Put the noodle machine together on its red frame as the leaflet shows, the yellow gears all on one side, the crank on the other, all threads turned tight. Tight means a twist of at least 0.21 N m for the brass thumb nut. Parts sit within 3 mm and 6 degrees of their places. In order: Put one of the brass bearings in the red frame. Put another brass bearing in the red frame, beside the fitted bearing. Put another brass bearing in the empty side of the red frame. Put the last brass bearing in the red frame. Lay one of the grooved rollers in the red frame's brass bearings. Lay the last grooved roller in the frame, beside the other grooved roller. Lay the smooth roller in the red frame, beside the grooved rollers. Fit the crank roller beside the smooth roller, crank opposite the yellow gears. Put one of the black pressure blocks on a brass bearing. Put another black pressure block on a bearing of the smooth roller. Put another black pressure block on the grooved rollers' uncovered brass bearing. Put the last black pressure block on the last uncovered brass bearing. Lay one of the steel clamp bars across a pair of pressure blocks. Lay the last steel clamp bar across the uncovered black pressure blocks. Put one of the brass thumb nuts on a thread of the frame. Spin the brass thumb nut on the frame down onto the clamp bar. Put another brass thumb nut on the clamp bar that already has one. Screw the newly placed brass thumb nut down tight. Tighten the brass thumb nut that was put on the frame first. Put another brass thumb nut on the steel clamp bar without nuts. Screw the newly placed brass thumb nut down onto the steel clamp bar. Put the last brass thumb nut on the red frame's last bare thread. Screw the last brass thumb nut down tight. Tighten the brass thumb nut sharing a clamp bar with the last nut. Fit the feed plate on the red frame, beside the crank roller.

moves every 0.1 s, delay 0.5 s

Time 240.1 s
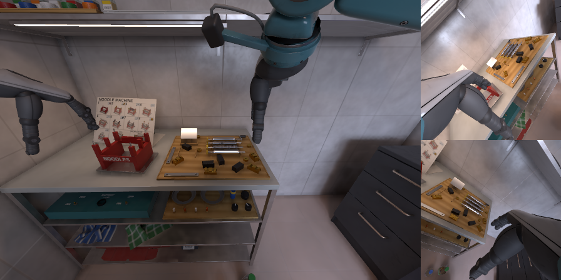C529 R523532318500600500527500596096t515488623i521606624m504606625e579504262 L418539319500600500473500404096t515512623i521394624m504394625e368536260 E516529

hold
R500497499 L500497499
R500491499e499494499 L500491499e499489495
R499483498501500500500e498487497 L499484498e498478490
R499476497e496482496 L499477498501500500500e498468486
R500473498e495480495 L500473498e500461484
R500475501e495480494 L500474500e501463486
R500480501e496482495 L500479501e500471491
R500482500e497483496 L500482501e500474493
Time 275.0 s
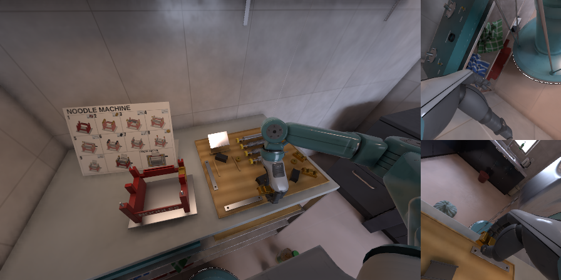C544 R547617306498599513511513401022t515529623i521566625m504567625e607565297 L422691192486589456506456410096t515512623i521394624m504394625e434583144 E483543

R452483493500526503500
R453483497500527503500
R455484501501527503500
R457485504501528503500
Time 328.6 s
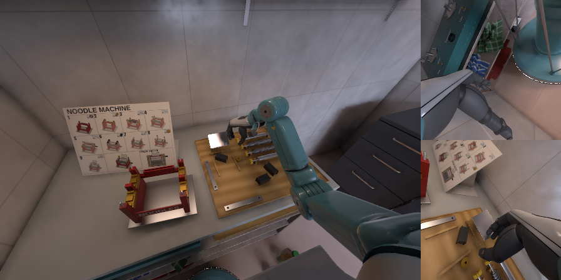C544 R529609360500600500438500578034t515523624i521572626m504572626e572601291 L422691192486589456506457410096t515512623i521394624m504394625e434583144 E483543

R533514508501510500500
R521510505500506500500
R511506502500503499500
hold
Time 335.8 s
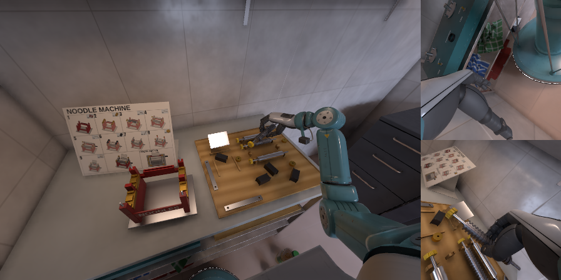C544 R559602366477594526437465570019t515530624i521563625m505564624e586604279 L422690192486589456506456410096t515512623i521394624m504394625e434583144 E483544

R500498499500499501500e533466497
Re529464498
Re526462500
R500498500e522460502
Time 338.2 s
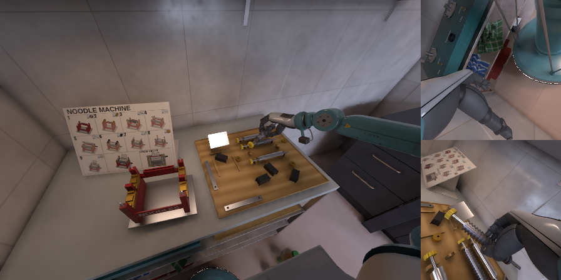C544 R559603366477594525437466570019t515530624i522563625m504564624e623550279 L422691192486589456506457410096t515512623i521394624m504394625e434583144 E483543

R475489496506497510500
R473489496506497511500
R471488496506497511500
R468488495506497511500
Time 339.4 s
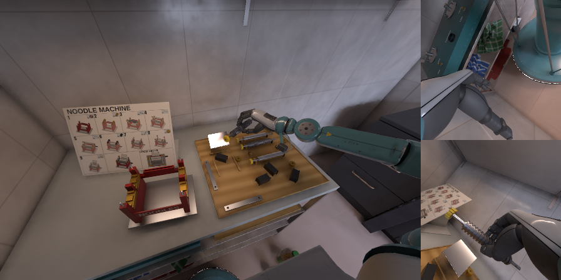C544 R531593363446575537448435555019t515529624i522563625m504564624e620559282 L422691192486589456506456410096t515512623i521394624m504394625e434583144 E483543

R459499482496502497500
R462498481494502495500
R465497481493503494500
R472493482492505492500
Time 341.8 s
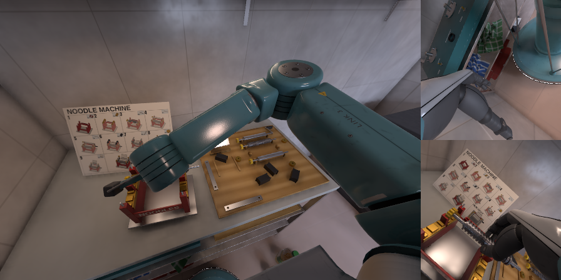C544 R462595307492600504474494596019t516529624i522563625m504563624e538534318 L422691192486589456506456410096t515512623i521394624m504394625e434583144 E483543

hold
hold
hold
hold
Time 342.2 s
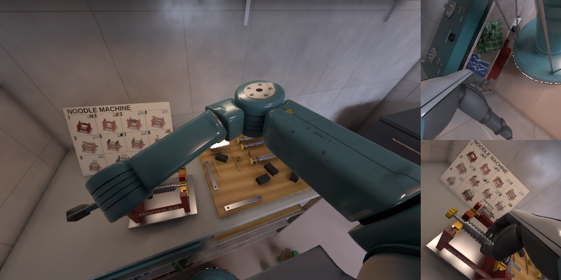C544 R454602298496600499480500598019t516529624i522563625m504563624e523542313 L422691192486589456506457410096t515512623i521394624m504394625e435583145 E483544

R502498500500500502500
R503499499500499504500
R502505500e507513503
R501512500e504520501
R500515500
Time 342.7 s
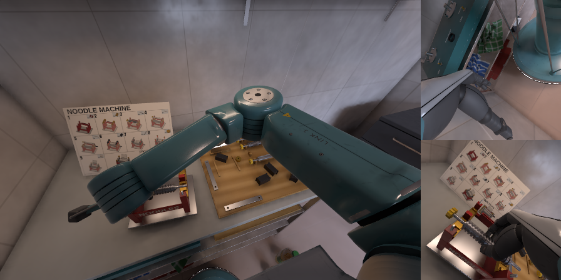C544 R454602298495600499480500598019t516529624i522563625m504563624e523545313 L422691192486589456506457410096t515512623i521394624m504394625e434583144 E483543

R500514500
R500512500
R500509500
R501505500
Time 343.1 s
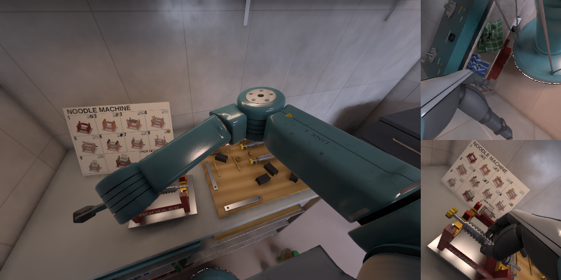C544 R455603298492600499479499598019t516529624i522563625m504563624e525547314 L422691192486589456506457410096t515512623i521394624m504394625e434583145 E483543

R502501500
R501501500500500498500
R500502500500500497500e496507497
R499502499500500497500e496511496
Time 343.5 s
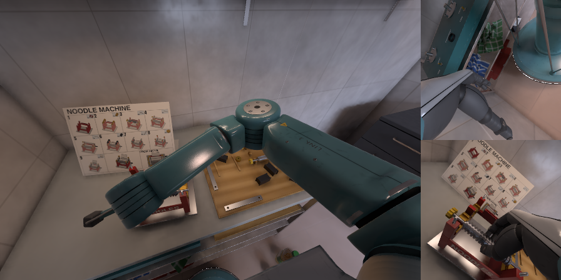C544 R455610298492600499479499598019t516529624i522563625m504563624e525552313 L422691192486589456506457410096t515512623i521394624m504394625e434583144 E483543

R499501499501500497500e496509497
hold
hold
hold
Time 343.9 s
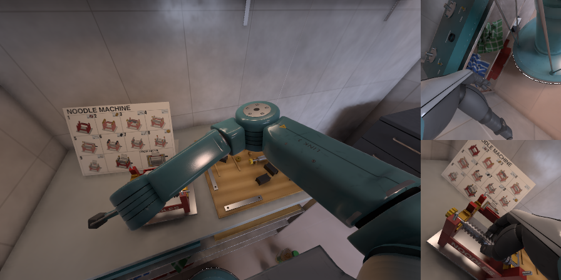C544 R455612298492600499479499598019t516529624i522563625m504563624e525554313 L422691192486589456506457410096t515512623i521394624m504394625e434583144 E483543

R500500500t502520493i499488496m500493497
Rt500507498i500496499m500497499
Rt500499500i500501500m500501500
Rt500499500i500501500m500501500
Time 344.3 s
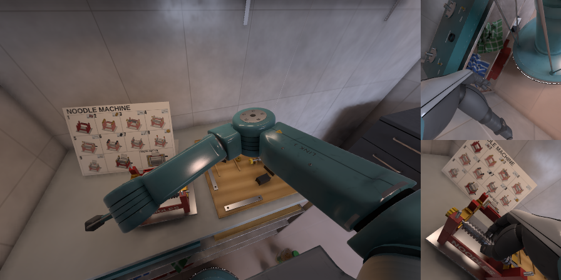C544 R455612298497600500479500598019t516530624i522563625m504564624e524557312 L422690192486589456506456410096t515512623i521394624m504394625e434582144 E483544

Rt500499500i500502500m500502500
Rt500498500i500502500m500502500
Rt500495500i500505500m500505500
Rt500496500m500504500
Ri499503500
hold
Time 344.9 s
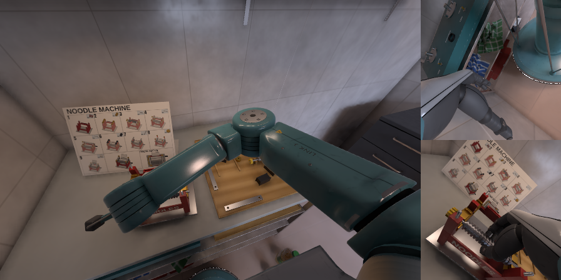C544 R455613298497600500479500598023t516527624i522565626m504565625e524557312 L422690192486589456506457410096t515512623i521394624m504394625e434582144 E483543

hold
R500498500
R500495500e502505499
R501488501e504507500
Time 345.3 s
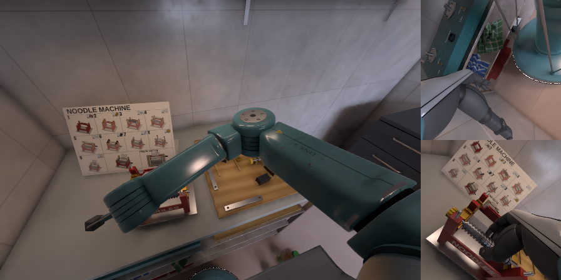C544 R455612298497600500479500598030t516524624i522569626m504569625e524557312 L422690192486589456506457410096t515512623i521394624m504394625e434582144 E483543

R502482504i500501500m500501501
R505479513
R508477523m500501500
R513478534
R518481543500499500500
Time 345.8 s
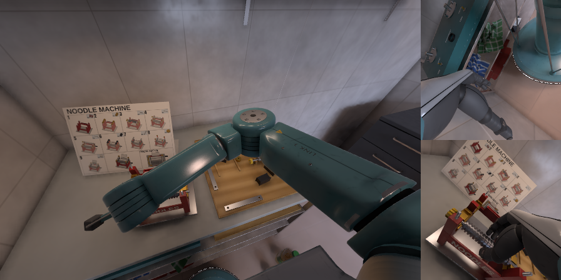C544 R455612298497600500479500598033t515523624i521570626m504570625e524558312 L422690192486589456506457410096t515512623i521394624m504394625e434582144 E483544

R521484548
R524487548500499499500
R526492548e538490507
R528497547500499500500e539493505
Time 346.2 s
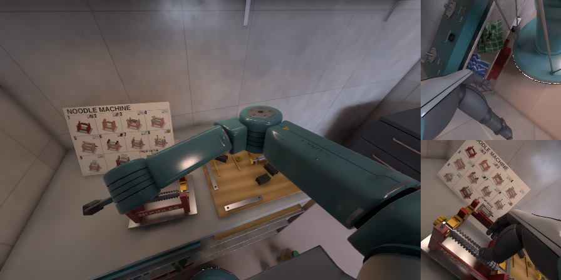C544 R457603304497600500479500598034t515523624i521571626m504571625e528555314 L422691192486589456506457410096t515512623i521394624m504394625e434583145 E483543

R531503546500499500500e539499502
R533507545e538502500
R536509542501499500500e537503498
R538511540e536504496
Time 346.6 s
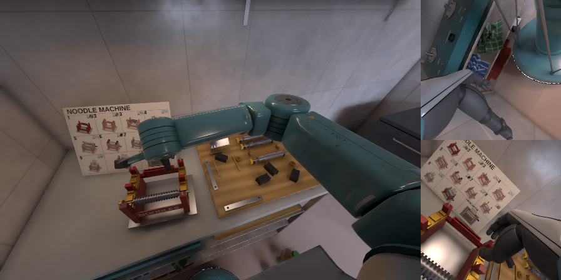C544 R464597321497600499478500598034t515523624i521571626m504572625e543551319 L422691192486589456506457410096t515512623i521394624m504394625e434583144 E483543

R540512538500499500500e535504494
R542512536e533504493
R544512533500499499500e533504491
R546512530e531503490
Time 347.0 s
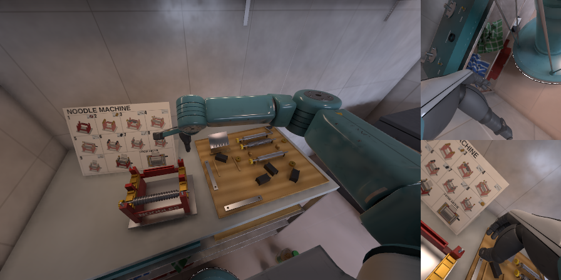C544 R479597343498600499477500597034t515523624i521571626m504572625e559549320 L422691192486589456506457410096t515512623i521394624m504394625e434583144 E483543

R548512527501499500500e532502488
R549512525
R550511523500499500500
R551511520500499500500
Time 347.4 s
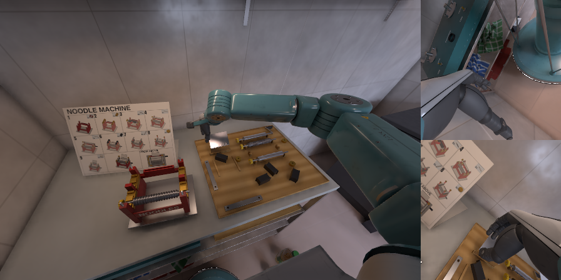C544 R496601360498600499475500597034t515523624i521571626m504572625e574551318 L422691192486589456506457410096t515512623i521394624m504394625e434583144 E483543

R552512517
R553512515500499499500
R553514512e522498485
R552515510500499500500e520498485
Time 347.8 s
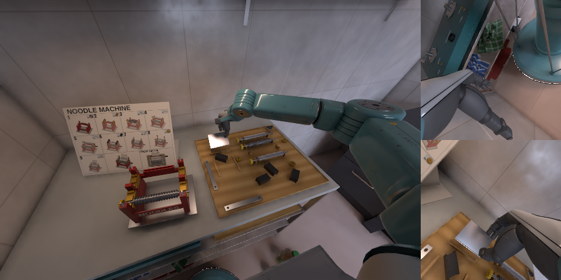C544 R516607372499600500474500596034t515523624i521571626m504572625e588552313 L422691192486589456506457410096t515512623i521394624m504394625e434583144 E483543

R547516507
R540516505
R528513503
R517508502501500499500
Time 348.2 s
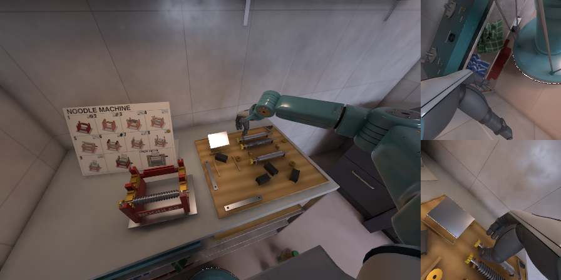C544 R539612380499600500472500596034t515523624i521571626m504572625e599553307 L422691192486589456506457410096t515512623i521394624m504394625e434583144 E483543

R508504501
hold
hold
hold
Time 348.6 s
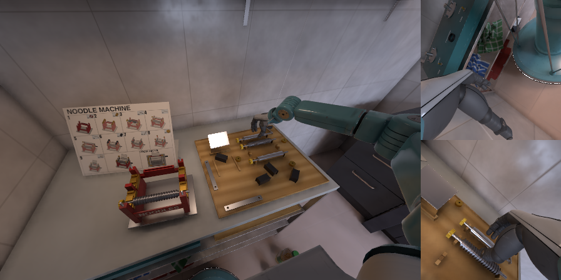C544 R559619383499600499471500596034t515523624i521571626m504572625e606554301 L422691192486589456506457410096t515512623i521394624m504394625e434583145 E483543

hold
R499504500
R499510500499499500500
R500518499
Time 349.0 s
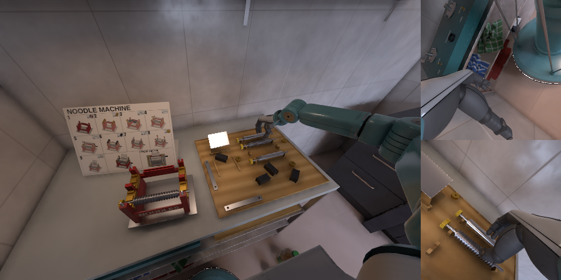C544 R563621384500600500471500596034t515523624i521571626m504572625e607554300 L422691192486589456506457410096t515512623i521394624m504394625e434583145 E483543

R500523499
R500524500
R500521500
R500514500
R500508500
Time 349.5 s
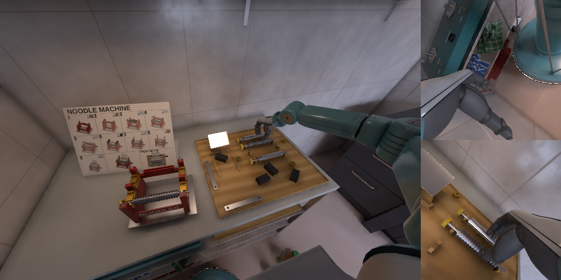C544 R563623383500600500470500596034t515523624i521571626m504572625e606555301 L422691192486589456506457410096t515512623i521394624m504394625e434583145 E483543

hold
R500505500
Rt500502500i500496499m500500501
Rt500508500i500491499m500495501
